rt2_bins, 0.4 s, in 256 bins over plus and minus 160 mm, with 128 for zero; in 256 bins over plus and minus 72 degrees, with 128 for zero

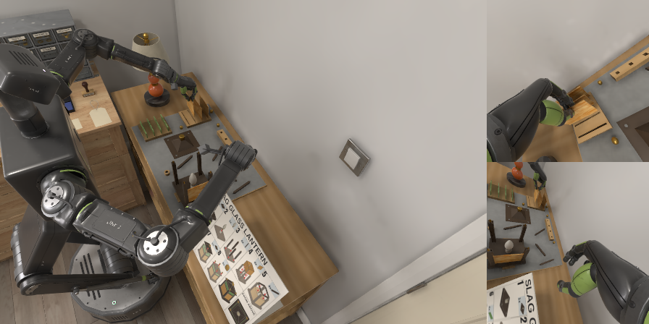R 523 -260 342, 0 1 -100, 65 76 0, 41, tips 15 19 124, 24 75 126, 6 75 125, -10 41 66, -22 39 59. L 600 329 162, 7 0 -100, -100 1 -7, 0, tips 14 -40 124, 23 -53 126, 7 -53 125, -10 -41 58, -21 -38 54. Base. Camera 192 -756 1130, 36 51 -78, 86 -50 8

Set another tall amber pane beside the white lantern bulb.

0 128 128 128 128 128 128 145 128 128 128 128 128 128 128 128 128 128 128 128 128 128 128 101 78 184 128 128 128 255 128 128 128 128 128 128 128 128 128 128 128 128 128 128 128 128 128 128
